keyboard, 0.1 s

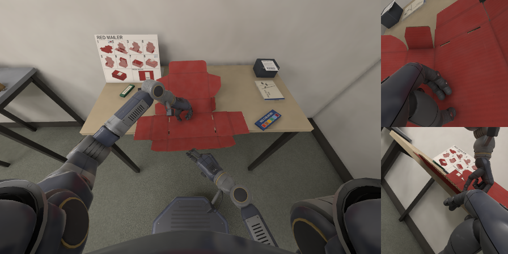R 25 602 216, -34 84 43, -53 -55 65, 96, tips 15 -12 123, 23 104 125, 6 103 126, -10 40 66, -21 39 59. L -36 541 434, -3 100 -1, -91 -3 -41, 20, tips 15 -29 124, 24 -65 125, 6 -64 125, -10 -40 66, -21 -39 59. Base. Head 0 55. Camera 1318, 0 82 57, 100 0 0

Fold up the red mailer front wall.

R> r16 w4 k1 l1 L> z5
